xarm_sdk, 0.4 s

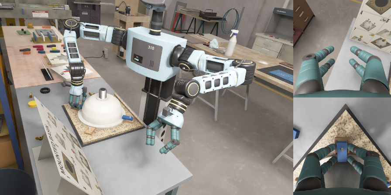R 405 -218 43, 0 -1 -100, -92 -40 0, 25, tips 19 -22 131, 19 20 130, -19 21 131, -19 -21 130. L 555 383 231, 61 -1 -79, -1 -100 0, 38, tips 18 27 131, 19 -27 131, -19 -27 131, -19 27 130. Base. Camera 1037 600 712, -74 -45 -50, -57 81 13
right.set_servo_cartesian([405.3, -218.4, 43.1, 179.7, -0.2, -66.3])
right.set_gripper_position(191)
right.move_thumb(18.5, -21.5, 130.7)
right.move_index(18.6, 19.7, 129.8)
right.move_middle(-18.6, 21.2, 130.6)
right.move_ring(-18.6, -21.5, 130.5)
left.set_servo_cartesian([554.8, 383.1, 230.8, 179.9, -37.9, -0.6])
left.set_gripper_position(287)
left.move_thumb(18.2, 26.9, 130.6)
left.move_index(18.6, -27.0, 130.8)
left.move_middle(-18.6, -27.1, 130.5)
left.move_ring(-18.6, 26.7, 130.5)
base.move(0.0, 0.0, 0.0)

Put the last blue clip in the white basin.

right.set_servo_cartesian([406.8, -219.2, 58.2, 180.2, -0.1, -68.8])
right.set_gripper_position(345)
right.move_thumb(18.5, -31.2, 130.7)
right.move_index(18.6, 31.5, 130.5)
right.move_middle(-18.6, 31.1, 130.6)
right.move_ring(-18.6, -31.0, 130.5)
left.set_servo_cartesian([555.2, 383.0, 230.8, 180.1, -38.0, -0.7])
left.set_gripper_position(285)
left.move_thumb(18.4, 26.8, 130.4)
left.move_index(18.6, -27.1, 130.8)
left.move_middle(-18.6, -26.9, 130.5)
left.move_ring(-18.6, 26.6, 130.5)
